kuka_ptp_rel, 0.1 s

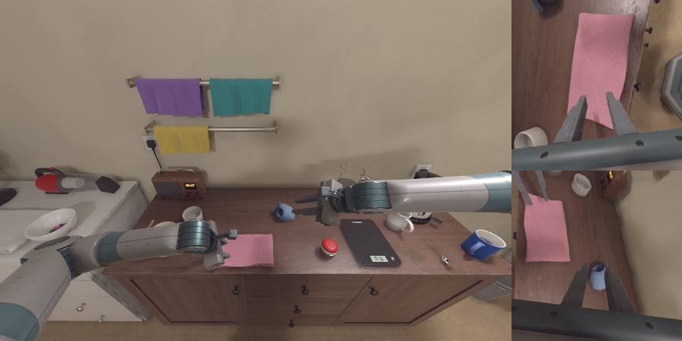R joints 102 56 -116 133 45 -40 18, 579 -153 334, 53 48 -70, 85 -29 45, 30. L joints 54 40 -77 134 40 -90 13, 501 117 184, 39 -15 -91, -89 -31 -33, 38. Torso joints 752. Base. Head 0 35. Camera 143 -1 803, 82 0 -58, 0 -100 0

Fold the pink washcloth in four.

R: PTP_REL {A1 1.51, A2 0.20, A3 0.29, A4 -1.51, A5 3.52, A6 1.12, A7 -0.99}
L: PTP_REL {A1 0.43, A2 -1.92, A3 0.98, A4 -1.79, A5 2.18, A6 -2.06, A7 2.72}
